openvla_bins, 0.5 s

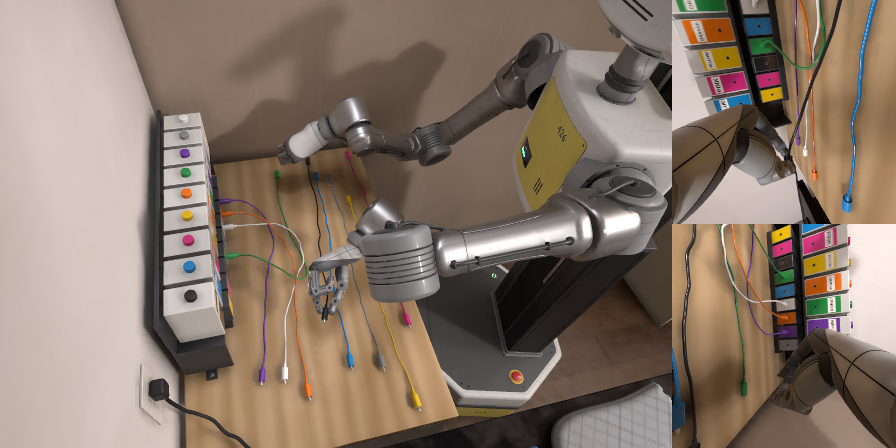R -131 -186 1207, -49 6 87, -72 53 -45, 11, tips 15 31 134, 16 70 136, 7 47 80, -11 44 71. L -23 185 962, -9 99 -12, 99 8 -7, 1, tips 16 -38 135, 17 -62 136, 7 -47 74, -10 -43 65. Base. Camera 966, 4 -61 -79

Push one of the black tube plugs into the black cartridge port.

128 128 128 128 128 128 28 128 128 128 128 128 128 128 128 128 128 128 128 106 86 136 115 180 171 0 128 123 126 128 132 126 128 128 124 127 126 125 128 128 128
